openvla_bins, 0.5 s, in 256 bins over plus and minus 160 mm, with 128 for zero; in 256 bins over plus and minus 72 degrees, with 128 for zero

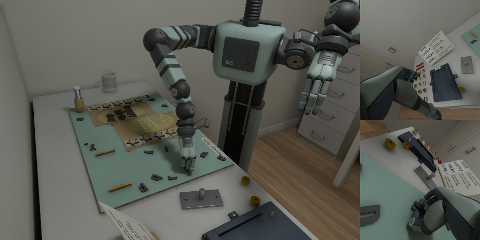R 33 168 854, -5 86 51, 10 51 -86, 8, tips 15 24 90, 15 53 92, 5 37 58, -8 34 52. L 304 -46 579, -5 86 51, 52 -41 75, 81, tips 13 10 103, 18 -89 104, 3 -89 105, -11 -90 102. Base. Camera 584, 5 -86 -50

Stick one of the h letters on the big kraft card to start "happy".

129 115 120 128 128 128 0 128 128 128 128 128 128 128 128 126 128 128 126 128 128 128 128 128 128 255 128 128 128 128 128 128 128 128 128 128 128 128 128 128 128
